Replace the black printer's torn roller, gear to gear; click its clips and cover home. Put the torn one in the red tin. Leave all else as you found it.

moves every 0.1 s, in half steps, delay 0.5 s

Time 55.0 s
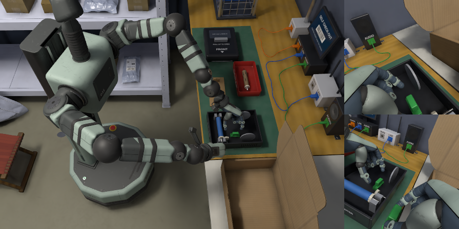C557 R530780395498585553600500504015t513520605i513558606m505538553r491536547e437717361 L553789422502585447400500496036t513494604i513428606m505464562r492466555e491709493

L513522499
L513522496500502500500t500495500i500504500
L508524497i500504500
L504522499t500497500i500505500
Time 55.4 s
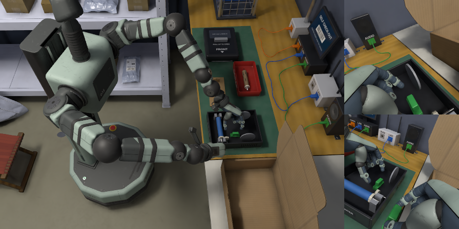C557 R530780395498585553600500504015t513520605i513558606m505538553r491536547e437717361 L553789422502585447400500496035t513494604i513428606m505464562r492466555e491709493

L500518500t500496500i500505500
L499514501t500496500i500506500
Lt500496500i500506500
Lt500496500i500506500
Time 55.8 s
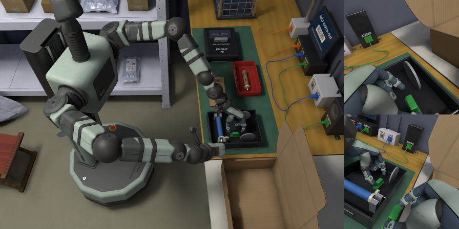C557 R530780395498585553600500504015t513520605i513558606m505538553r491536547e437717361 L556794421501585447400499498027t513488604i513432606m505464562r492466555e492714492

Lt500496500i500506500
Lt500496500i500506500
Lt500499500
Lt500496499i501506498
